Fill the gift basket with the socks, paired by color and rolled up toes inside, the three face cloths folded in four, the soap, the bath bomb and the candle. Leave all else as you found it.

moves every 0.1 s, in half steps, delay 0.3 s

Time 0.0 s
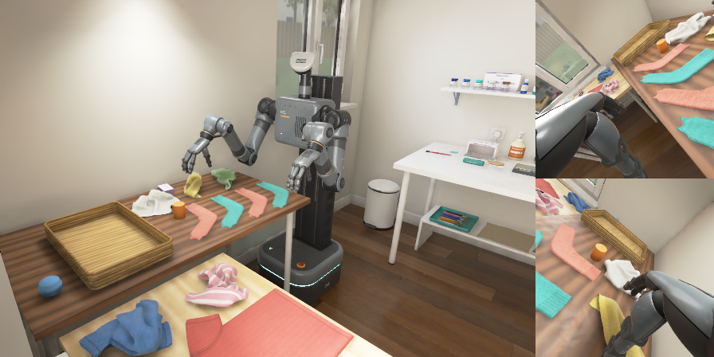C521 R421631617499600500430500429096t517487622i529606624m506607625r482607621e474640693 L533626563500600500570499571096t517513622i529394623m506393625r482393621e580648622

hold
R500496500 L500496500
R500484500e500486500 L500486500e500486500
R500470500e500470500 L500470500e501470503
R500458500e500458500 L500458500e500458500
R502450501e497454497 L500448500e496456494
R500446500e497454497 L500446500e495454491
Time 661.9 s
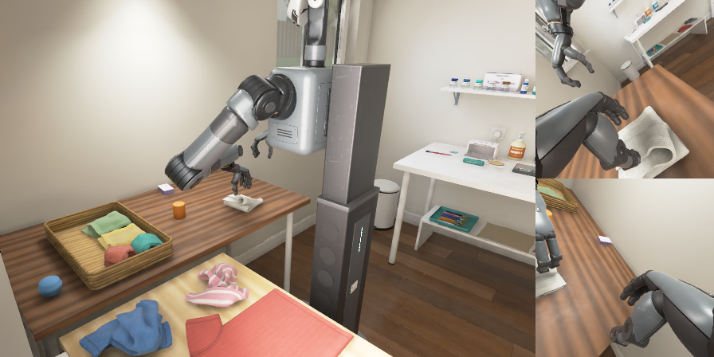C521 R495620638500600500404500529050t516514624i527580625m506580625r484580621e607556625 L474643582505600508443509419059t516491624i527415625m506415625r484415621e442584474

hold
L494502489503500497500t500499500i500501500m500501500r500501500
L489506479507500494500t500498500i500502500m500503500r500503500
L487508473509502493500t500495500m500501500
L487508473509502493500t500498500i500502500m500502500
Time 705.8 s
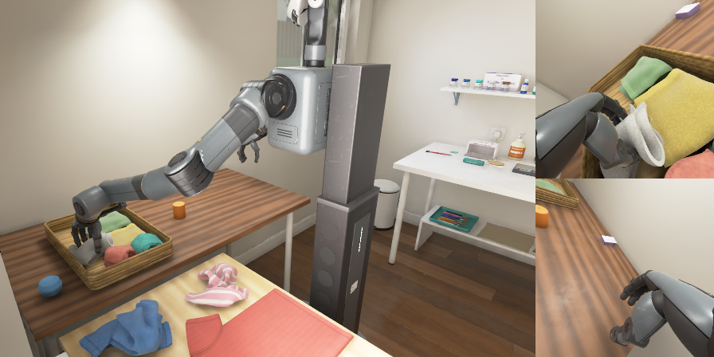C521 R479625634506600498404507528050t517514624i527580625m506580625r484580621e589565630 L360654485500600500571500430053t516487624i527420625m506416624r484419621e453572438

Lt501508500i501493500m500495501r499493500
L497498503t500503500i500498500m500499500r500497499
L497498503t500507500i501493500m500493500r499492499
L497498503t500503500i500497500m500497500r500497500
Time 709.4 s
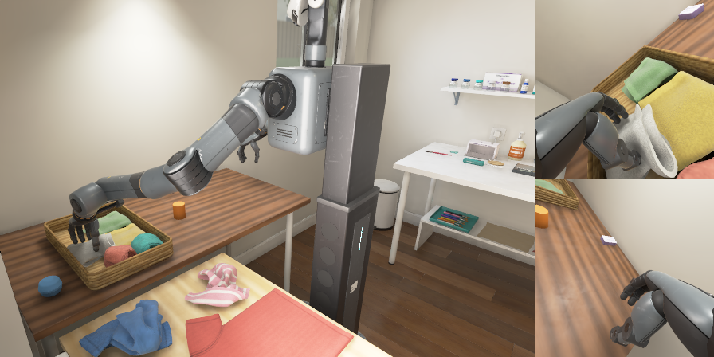C521 R479626634506600498404507528050t517514624i527580625m506580625r484580621e589565630 L358652485500600500572500431066t517494624i527411625m506410624r484410621e452572439

hold
L500502500
L500506500
L500506500
L500506500
L500506500
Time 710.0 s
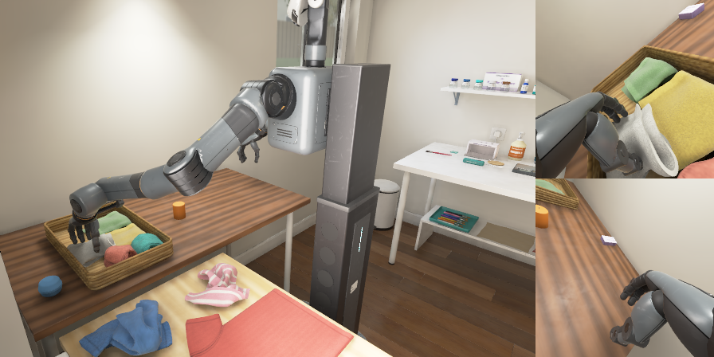C521 R479625634506600498404507528050t517514624i527580625m506580625r484580621e589565630 L358653485500600500572500431071t517497623i528409625m506409624r483409621e452572439

L500506500
L500506500
L500506500
L500506500
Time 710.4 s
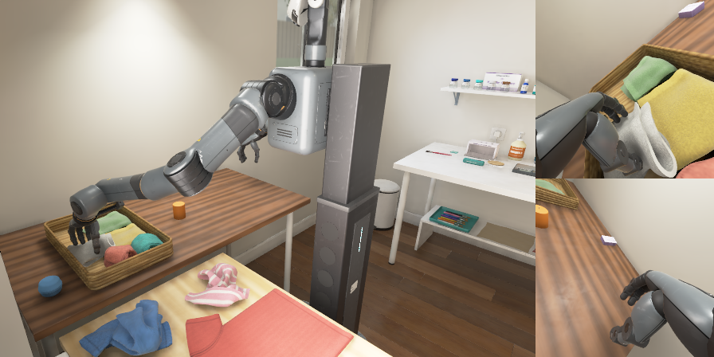C521 R479625634506600498404507528050t517514624i527580625m506580625r484580621e589565630 L358654485500600500572500431071t517497623i528409625m506409624r483409621e452572439

L501508498
hold
L500504500
Lt500501501
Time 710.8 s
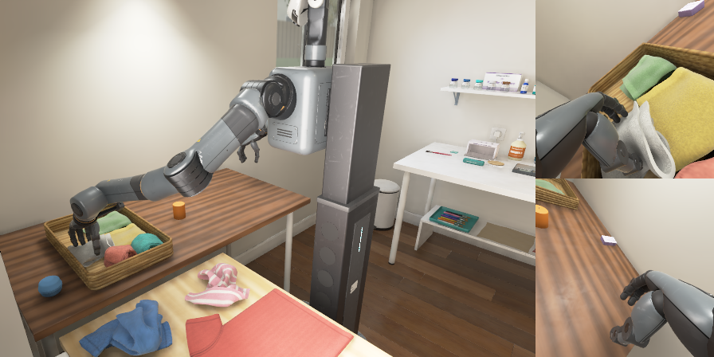C521 R479625634506600498404507528050t517514624i527580625m506580625r484580621e589565630 L358655485500600500572500431071t517497623i528409625m506409624r483409621e452573440

hold
hold
hold
hold
Lt500503499
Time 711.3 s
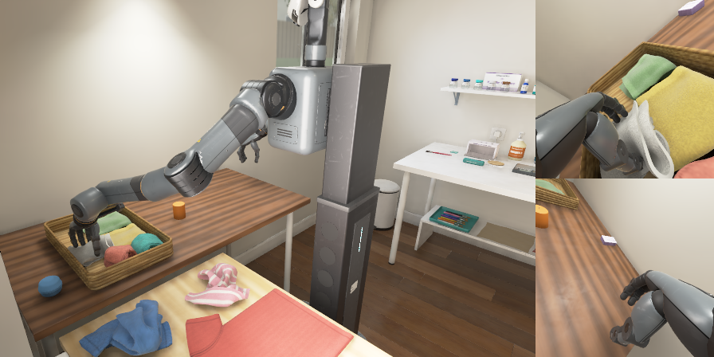C521 R479625634506600498404506528050t517514624i527580625m506580625r484580621e589565630 L358655485500600500572500431072t517497624i528409625m506409624r483409621e452573441

Lt500499500i500503500m500501500r501506500
Lt500493500i500506500m500503500r501507500
Lt500490500i499507500m500504500
Lt500493500r500504500
Li500503500m500503500r500505500
Li500503500m500504500r501506500
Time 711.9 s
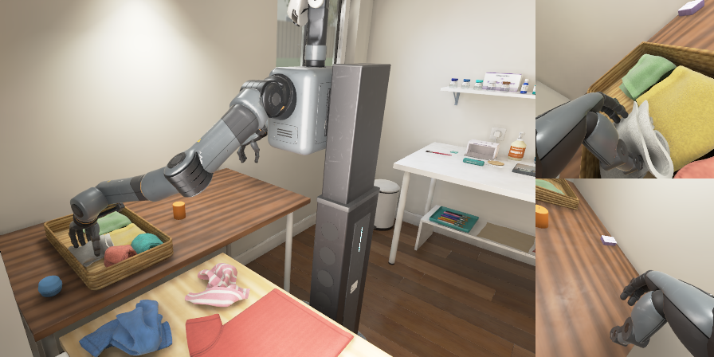C521 R479625634506600498404506528050t517514624i527580625m506580625r484580621e589565630 L358655485500600500572500431067t517495624i527413624m506411624r484414621e452573441

Lt500499500
Lr500504500
Lm500502500r500503500
hold
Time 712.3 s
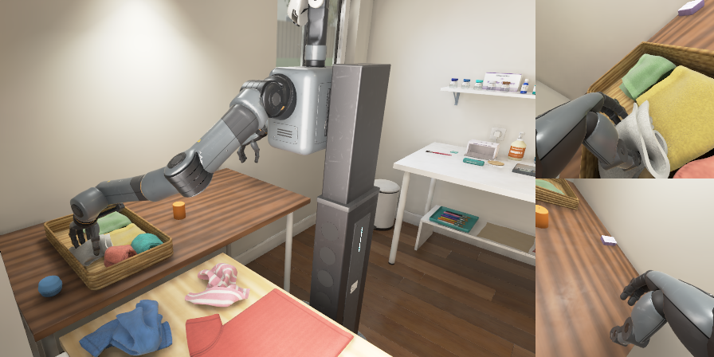C521 R479625634506600498404506528050t517514624i527580625m506580625r484580621e589565630 L358655485500600500572500431058t517491624i527418625m506416624r484420621e452573440

L500502500r500502500
L500504500
L502506501
L502506501500502500500
L503506499t501500500
L503506497t501501500i500498500m500498500r500497500
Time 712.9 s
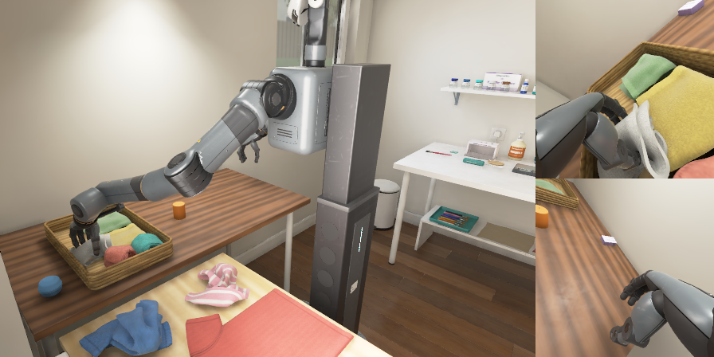C521 R479625634506600498404506528050t517514624i527580625m506580625r484580621e589565630 L358656485500600500572500431057t517491624i527419625m506418624r485422621e452573441

L504506495i500497500m500497500r499494500
L505506493i500496500m500497500r499492500
L507506494t500499500i500499500m500501500r500496500
L507506494i500501500m500501500r500498500
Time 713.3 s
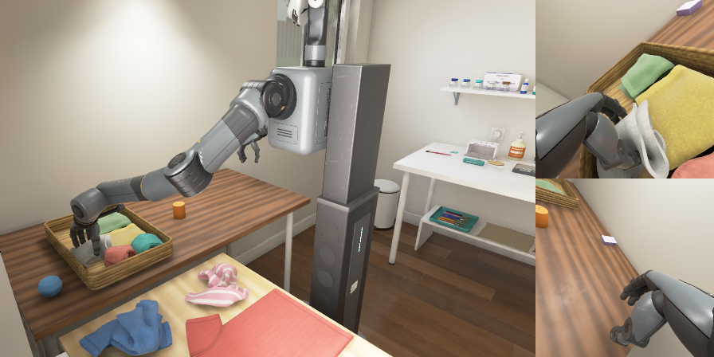C521 R479626634506600498404506528050t517514624i527580625m506580625r484580621e589565630 L359656485500600500571500430058t517491624i527417625m506416624r484420621e452573440

L507508494t500497500i500504500m500504500r500502500
Lt500496500i500503500m500501500r501506500
L505506493t501491500i500505500m500503500
L507506494t501486499i499508500m500504500r500505500
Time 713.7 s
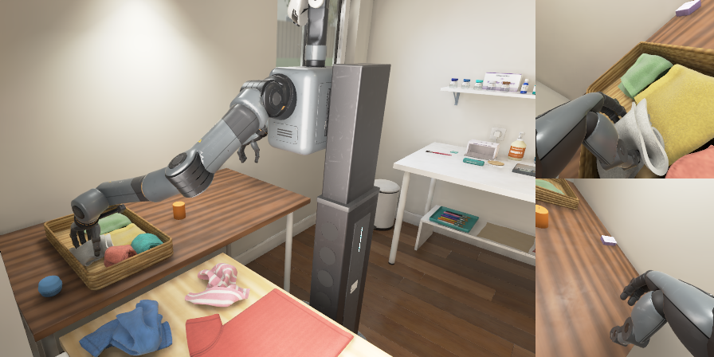C521 R479625634506600498404506528050t517514624i527580625m506580625r484580621e589565630 L359656484500600500571500430056t517489624i527416625m506416624r484416621e452573440

L507508494m500505500r500504500
L504508495t501488498i499507499m500505499r500505500
L504506495t501490498i499507499m500506499r501506500
L504506495t501491498i500506499m500506499r501506500
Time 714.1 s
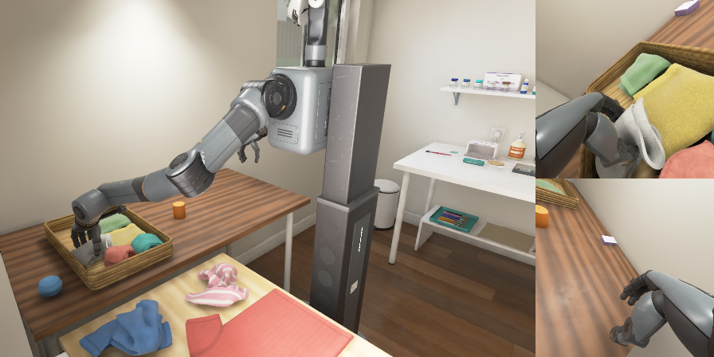C521 R479625634506600498404506528050t517514624i527580625m506580625r484580621e589565630 L361656483500600500571500430041t517479623i526424625m506420625r485422621e453573439

L504506495t501492499i500506500m500505500r500505500
L504506495t501492499m500504500r500504500
L507506494i500505499m500504500r500504500
Lt501492499i500506499m500505500r500504500
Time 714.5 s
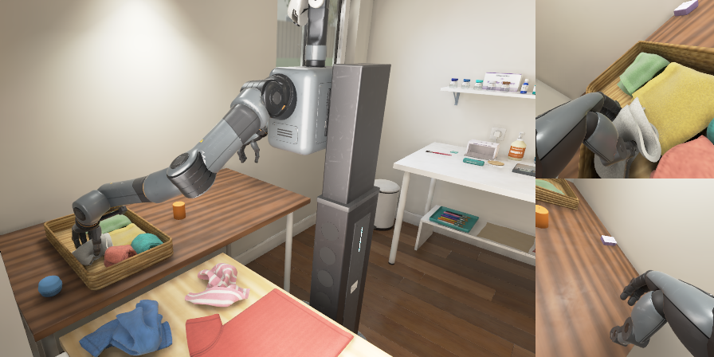C521 R479625634506600498404506528050t517514624i527580625m506580625r484580621e589565630 L361656482500600500571500430030t517474622i526428624m506426624r485428621e454573438

L504508495t501492499r500504500
Li500506499m500504499r500504500
L504508495t501491498i499507499m500505499r500504500
L504508495
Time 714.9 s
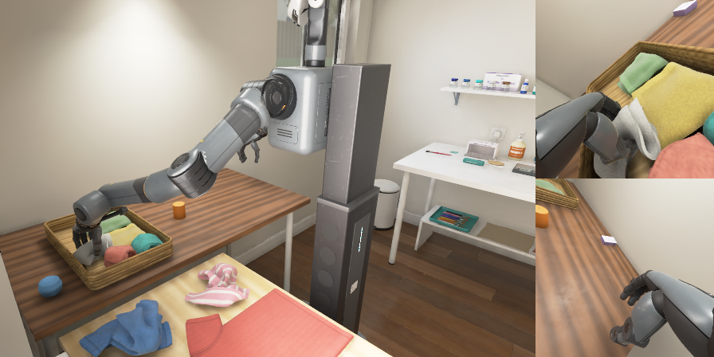C521 R479625634506600498404506528050t517514624i527580625m506580625r484580621e589565630 L362656482500600500571500430026t517471622i526430624m506428625r485431621e455573437

L504508495
Lr500503499
Lt501491498m500504499
Li499507499
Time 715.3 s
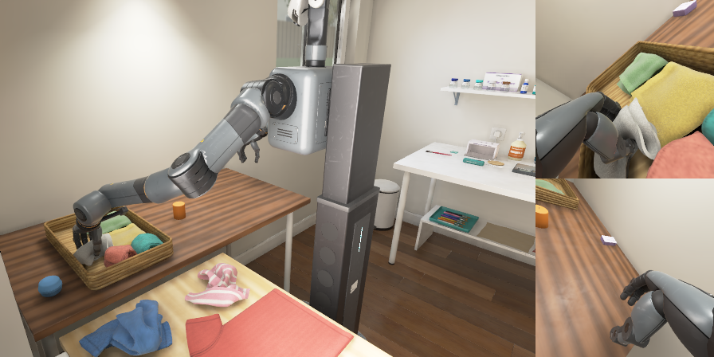C521 R479625635506600498404506528050t517514624i527580625m506580625r484580621e589565630 L362656482500600500571500430024t517471622i526431624m506429624r486432622e455573437

Lr500503500
Lm500505499
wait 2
L503500499t501490498i499507498r500503499
L503490499
L502484501
L500480500
L500478500m500504499r500502500
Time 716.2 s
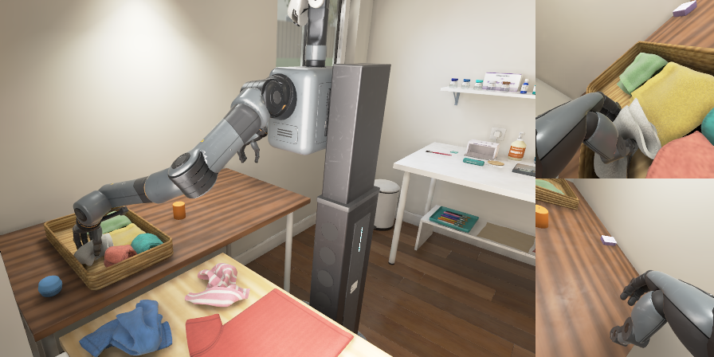C521 R479626635506600498404506528050t517514624i527580625m506580625r484580621e589565630 L362656482500600500571500430023t516471623i525432625m506430624r486434622e455572437

L499476502
L500472504i499507499
L503470508m500504499
L503470508t501489497
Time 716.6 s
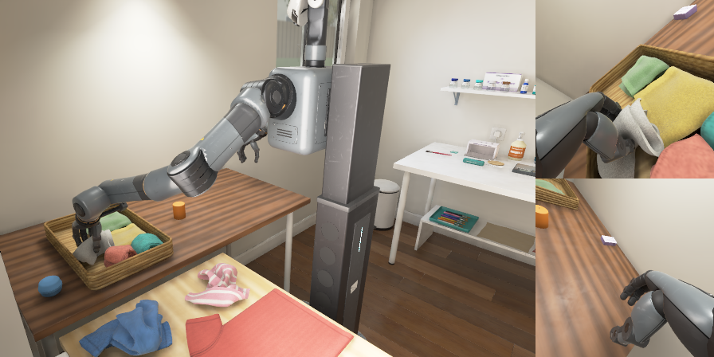C521 R479625634506600498404507528050t517514624i527580625m506580625r484580621e589565630 L363652481500600500572500430022t516471623i525433624m506431624r486435621e456570435

L503468510m500505499r500502500
L503468508
L507472509t502488497i499507498
L513478516r500502499
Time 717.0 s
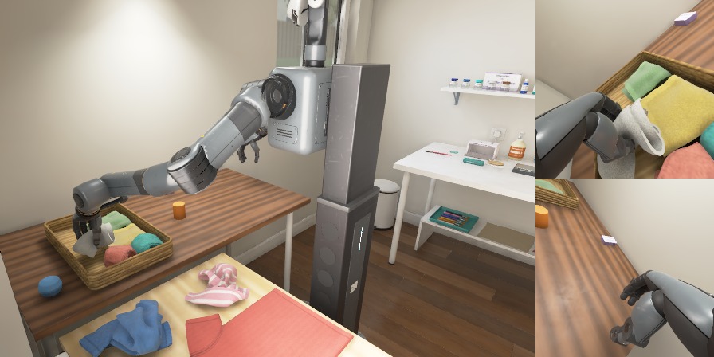C521 R479625634506600499404507528050t517514624i527580625m506580625r484580621e589565630 L363646483500600500572500430022t516471623i525433625m506431624r486436621e456568432

L523488524
L528494528
L528494528t501488497
L526494527
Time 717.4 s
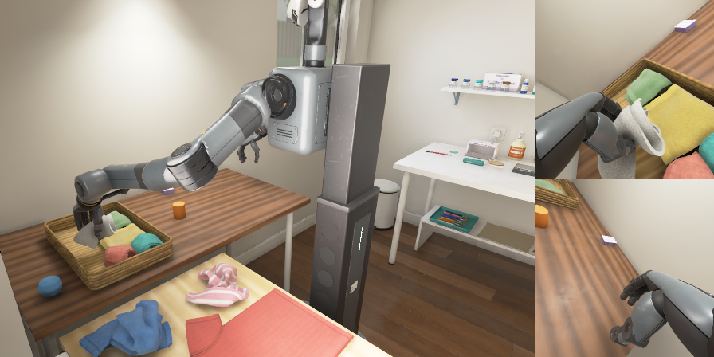C521 R479625634506600498404507528050t517514624i527580625m506580625r484580621e589565630 L364640485500600500572500430022t517471623i525434624m506432625r486437622e457565430

L524494527
L516498515
L507500505
hold
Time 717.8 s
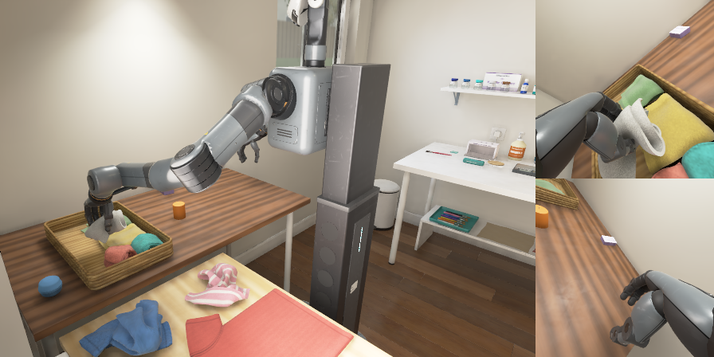C521 R479625634506600498404507528050t517514624i527580625m506580625r484580621e589565630 L370638491500600500572500430022t517471623i525434624m506432625r486437621e459565429

hold
hold
L496496499501486498500
L494494498499470497500
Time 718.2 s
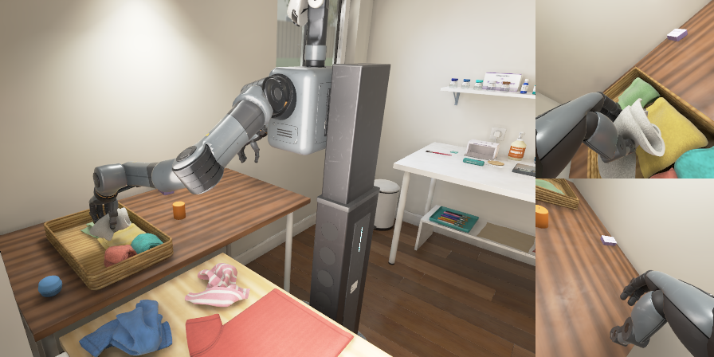C521 R479625634506600498404507528050t517514624i527580625m506580625r484580621e589565630 L372638493500600500572500430022t517471623i525434624m506432625r486437621e460566428

L492494499499464497500
L492494499499464497500
L493492497499466497500
L493492497497466497500r500502500
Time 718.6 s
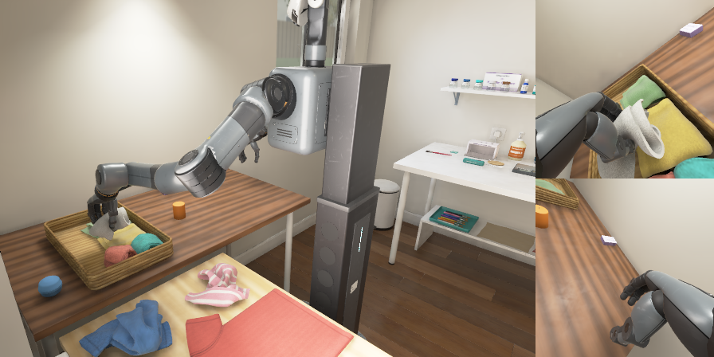C521 R479625634506600498404507528050t517514624i527580625m506580625r484580621e589565630 L372638493502600500581498441022t516471623i525434624m506432625r486437621e461568429

L494494500497464497500
L494496500499464497500
L494498500499468497500
L493500497500470496500
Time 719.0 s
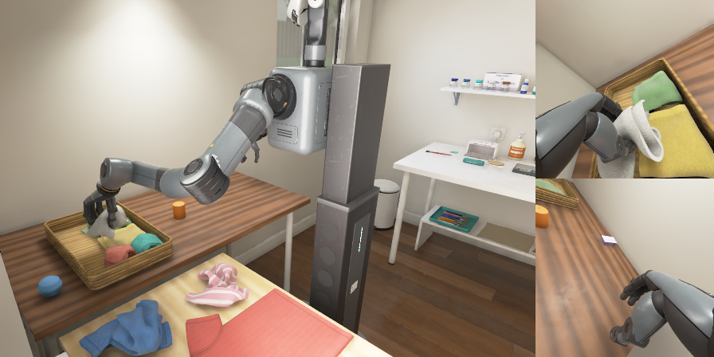C521 R479625634506600499404507528050t517514624i527580625m506580625r484580621e589565630 L370636493504600499593496464022t514471623i525434624m506432625r486437621e463574432

L494502500500470494500
L492500499500470496500t504487497
L494502500500470496500
L494502498500470496500
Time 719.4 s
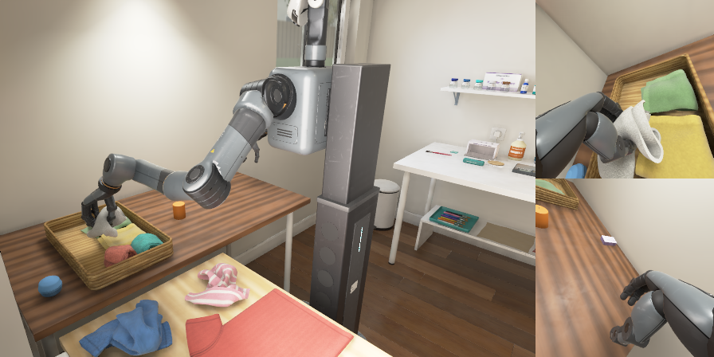C521 R479625634506600499404507528050t517514624i527580625m506580625r484580621e589565630 L368636493508600501599492490021t514471623i525434624m506432625r486437622e463580438

L494500500500470496500i499507499m500505499
L492500499500470496500
L492502499500470494500
L494502498500470494500t504486497r500503499
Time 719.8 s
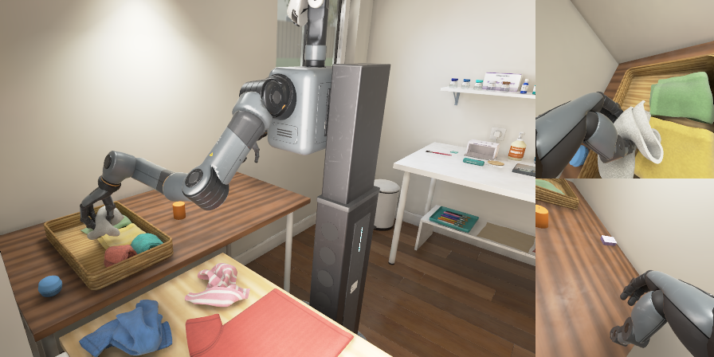C521 R479625634506600499404507528050t517514624i527580625m506580625r484580621e589565630 L367636492511599502599489512021t514471623i525435624m506432625r486437622e461583443

L494504498500470494500m500505499e485506522
L494508500502468494500i499507498
L496510500502468494500m500506498
L496510499502466494500t505485496r500503500
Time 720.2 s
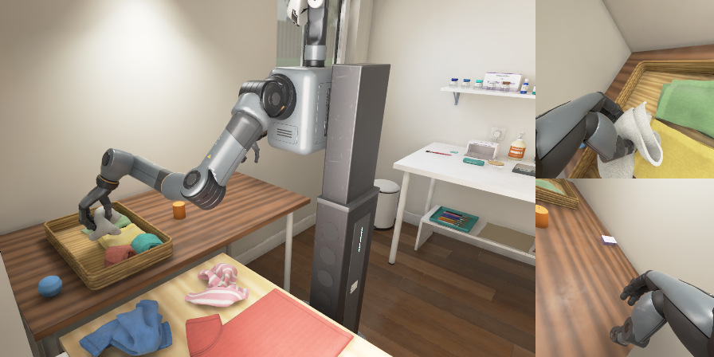C521 R479626634506600498404507528050t517514624i527580625m506580625r484580621e589565630 L365637492514599506593485534021t513471623i525435625m506433625r486438621e458586448

L494510498502466494500
L494508500502468494500
L496510500502468494500
L496512500502470494500
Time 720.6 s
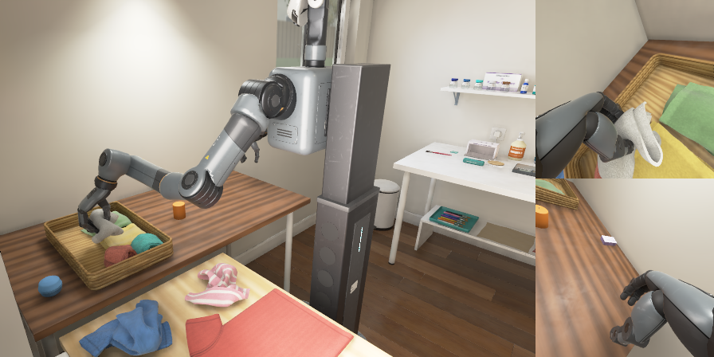C521 R479625634506600499404507528050t517514624i527580625m506580625r484580621e589565630 L365639492516598511583481553020t513471623i525436624m506434625r486438622e456587453

L496516499503480497500
L497522497503492497500
L497524497
L499522497503500497500
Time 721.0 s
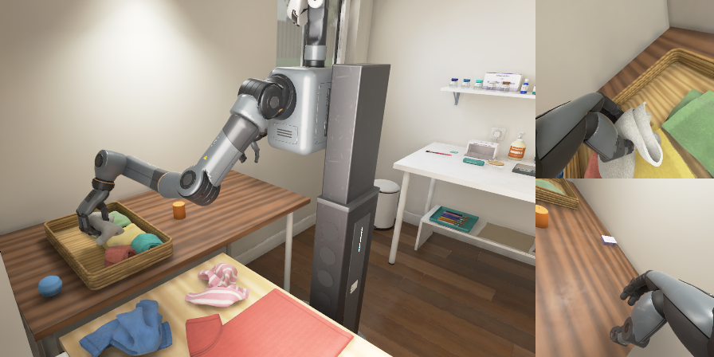C521 R479626634506600498404507528050t517514624i527580625m506580625r484580621e589565630 L363642492516597517568476570020t513471623i525436624m506434625r486439622e454589460

L501514498
L500504500
hold
hold
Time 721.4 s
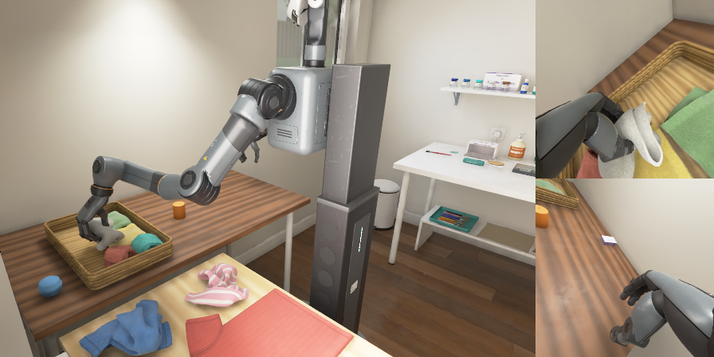C521 R479625634506600499404507528050t517514624i527580625m506580625r484580621e589565630 L363646492518597519567474569020t513471623i525436624m506434625r486439622e453590461

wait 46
L498508499
L498516499501500498500
L497518501
L497516501503500499500
hold
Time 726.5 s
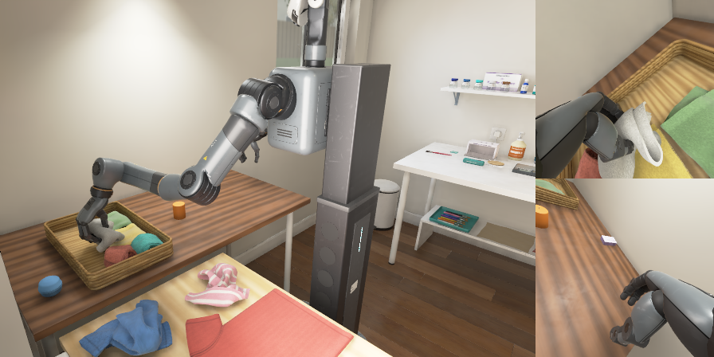C521 R479625634506600498404507528050t517514624i527580625m506580625r484580621e589565630 L363647492518596519567474569020t513471623i525436624m506434625r486439622e453590461

L500502500
hold
hold
hold
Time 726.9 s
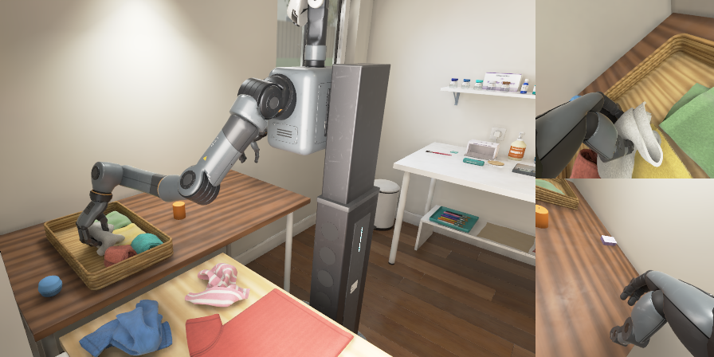C521 R479625634506600498404507528050t517514624i527580625m506580625r484580621e589565630 L362650492519596520567472569020t513471623i525436624m506434625r486439622e453590462

L500502500
L500506500
L499508502
L499508502
L500508500
L500508500
L500508500
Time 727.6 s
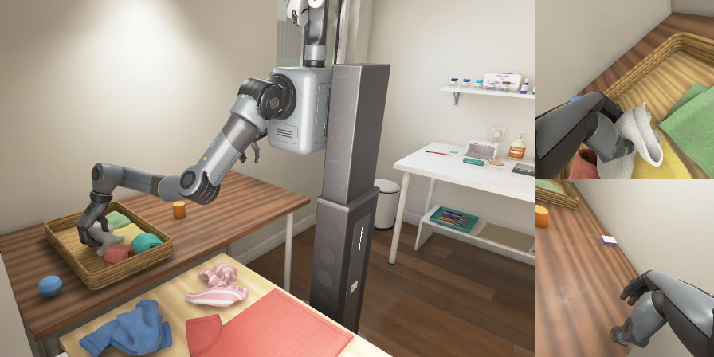C521 R479625634506600499404507528050t517514624i527580625m506580625r484580621e589565630 L362651492519596520567472569020t513471623i525436624m506434625r486439622e453590463

L500508500
L500510500
L500510500
L500498500
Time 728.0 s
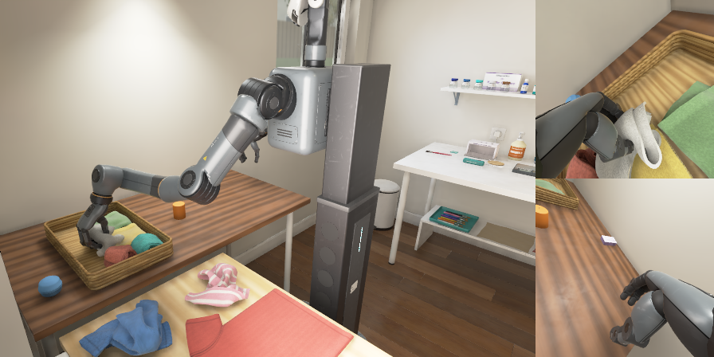C521 R479625634506600498404506528050t517514624i527580625m506580625r484580621e589565630 L362653492519596520567472569020t513471623i525436624m506434625r486439622e453590463

hold
hold
hold
hold
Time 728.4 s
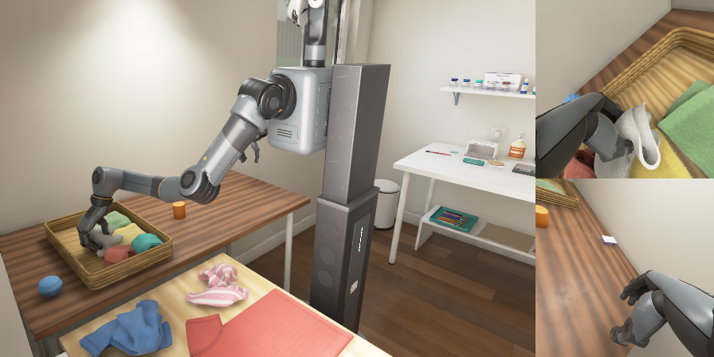C521 R479625634506600498404506528050t517514624i527580625m506580625r484580621e589565630 L362653492519596520567472569020t513471623i525436624m506434625r486439622e453590463

hold
L498500499497498501500
L499500497r500502499
L497502497497500503500t504489498i500505499m500504499r500501499
L497502497497500503500t504497500i500500499m500501500r500496499
L497500497497500503500t504503500i500496500m500498500r499492499
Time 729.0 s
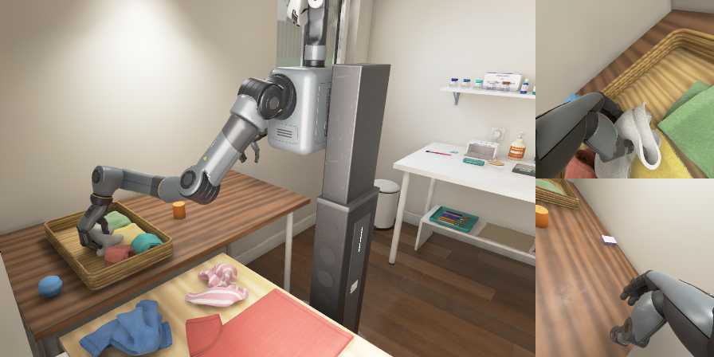C521 R479625634506600498404506528050t517514624i527580625m506580625r484580621e589565630 L362653492519596519567473569020t513471623i525436624m506434625r486439622e453590463

L497500497497500503500t504501500i500498500m500500499r500495500
L497502497497498503500t503506499i501493500m500494499r499491500
L497502497497498503500t502502499i500497500m500498499r500497500
L496500499497500503500t502507500i501492500m500493500r499493500
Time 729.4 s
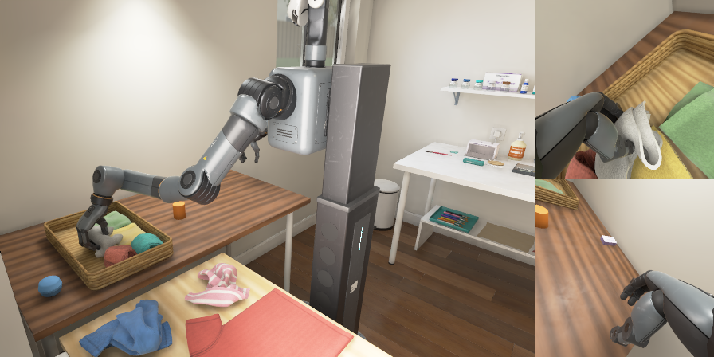C521 R479625634506600498404506528050t517514624i527580625m506580625r484580621e589565630 L362653491517597517568476569025t515474624i525433624m506432625r486435621e453590463

L496500499t502504500i500496500m500496500r500498500
L497500497499500502500t501508500i501494500m500494500r499494500
L497500497497500503500t500505499i500499500m500498500r500497500
L497500497t500508499i500496500m500496500r499494500
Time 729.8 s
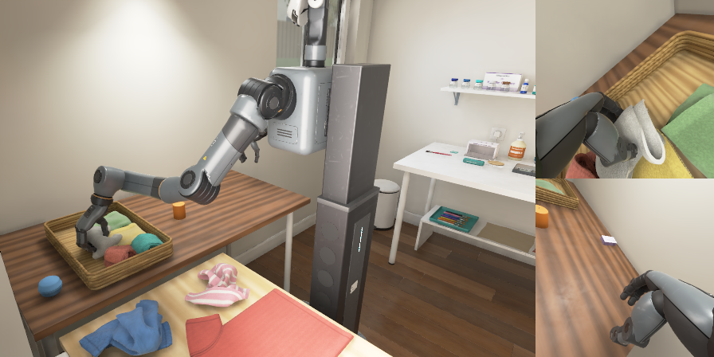C521 R479625634506600498404507528050t517514624i527580625m506580625r484580621e589565630 L361653490515598515568479570036t517480623i526427625m506428624r485428621e453590463

L497500497t500506500i500498500
L495500496499500502500t500508500i500495500m500495500r500495500
L495500496499500504500t499505500
L497500497t499506500i500496500m500496500r500496500
